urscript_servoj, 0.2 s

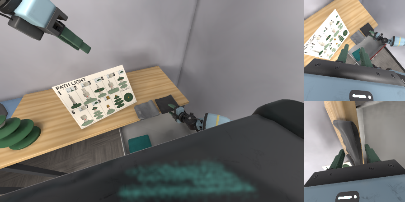R joints 34 53 -68 93 -47 -27 22, 503 -299 805, 89 21 -40, -40 -5 -92, 62. L joints 108 33 -58 104 -89 93 26, 454 83 1319, 39 -41 -83, -73 -68 -1, 35. Torso joints 511. Base. Head -17 49. Camera 96 -23 1434, 63 -19 -75, -29 -96 0
servoj([0.5928, 0.9288, -1.1926, 1.6161, -0.8130, -0.4735, 0.3826]) # right
rq_move(112) # right
servoj([1.8833, 0.5683, -1.0076, 1.8146, -1.5543, 1.6265, 0.4593]) # left
rq_move(175) # left
set_torso([0.511])
set_base([0.000, 0.000, 0.0000])
set_head([-0.2989, 0.8491])

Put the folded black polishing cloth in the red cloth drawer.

servoj([0.6150, 0.9153, -1.1993, 1.6029, -0.7795, -0.4768, 0.3582]) # right
rq_move(131) # right
servoj([1.8864, 0.5681, -1.0061, 1.8165, -1.5531, 1.6283, 0.4618]) # left
set_head([-0.2969, 0.8468])
